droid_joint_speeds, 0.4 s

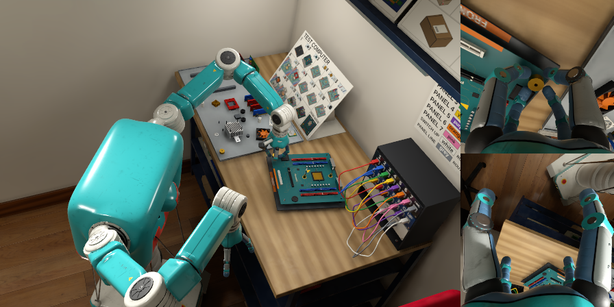R joints 123 66 -82 114 -55 92 149, 367 -177 242, 0 -1 -100, -24 97 -1, 126, tips 0 -73 123, 72 0 123, 0 72 123, -72 0 123. L joints 101 86 -103 105 -75 72 -139, 451 398 48, -1 -1 -100, -100 -10 1, 28, tips 0 20 123, 20 0 123, 0 -21 123, -20 0 123. Torso joints 315. Base. Camera 454 -805 1326, -10 67 -73, 98 21 5

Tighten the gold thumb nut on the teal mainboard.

[0.00, 0.00, 0.00, 0.00, 0.00, -0.01, 0.00, 0.00, 0.000, 0.000, 0.000, 0.000, 0.000, 0.000, 0.000, 0.000, 0.000, 0.000, 0.000, 0.000, 0.07, -0.01, -0.10, -0.01, 0.02, -0.05, 2.07, 0.77, 0.000, 0.000, 0.000, 0.000, 0.000, 0.000, 0.000, 0.000, 0.000, 0.000, 0.000, 0.000, 0.002, 0.000, 0.000, 0.000]
